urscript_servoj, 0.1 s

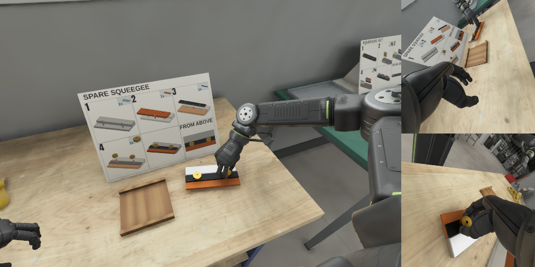R joints 98 58 -122 98 133 -62 -95, 429 -235 919, -1 0 -100, -40 92 0, 19, tips 12 24 104, 20 55 105, 5 57 105, -8 35 48, -18 35 43. L joints 119 100 -121 138 96 -57 -19, 342 269 1011, 0 0 -100, -57 82 0, 34, tips 12 -16 104, 20 -62 105, 5 -62 105, -8 -34 56, -18 -33 50. Torso joints 748. Base. Head -20 43. Camera 130 -29 1424, 69 -25 -68, -34 -94 0
servoj([1.7167, 1.0136, -2.1281, 1.7074, 2.3130, -1.0791, -1.6513]) # right
rq_move(194) # right
set_thumb([0.012, 0.024, 0.104]) # right
set_index([0.020, 0.055, 0.105]) # right
set_middle([0.005, 0.057, 0.105]) # right
set_ring([-0.008, 0.035, 0.048]) # right
set_little([-0.018, 0.035, 0.043]) # right
servoj([2.0718, 1.7538, -2.1080, 2.4102, 1.6806, -0.9877, -0.3402]) # left
rq_move(149) # left
set_thumb([0.012, -0.016, 0.104]) # left
set_index([0.020, -0.062, 0.105]) # left
set_middle([0.005, -0.062, 0.105]) # left
set_ring([-0.008, -0.034, 0.056]) # left
set_little([-0.018, -0.033, 0.050]) # left
set_torso([0.748])
set_base([0.000, 0.000, 0.0000])
set_head([-0.3518, 0.7498])

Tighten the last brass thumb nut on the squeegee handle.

servoj([1.7513, 1.1924, -2.1612, 1.9066, 2.1376, -0.7294, -1.1145]) # right
rq_move(241) # right
set_thumb([0.014, 0.041, 0.099]) # right
set_index([0.019, 0.047, 0.102]) # right
set_middle([0.005, 0.048, 0.102]) # right
servoj([2.0708, 1.7513, -2.1095, 2.4093, 1.6784, -0.9858, -0.3390]) # left
set_thumb([0.013, -0.016, 0.104]) # left
set_ring([-0.008, -0.034, 0.055]) # left
set_little([-0.018, -0.033, 0.049]) # left
set_base([0.000, 0.000, -0.0004])
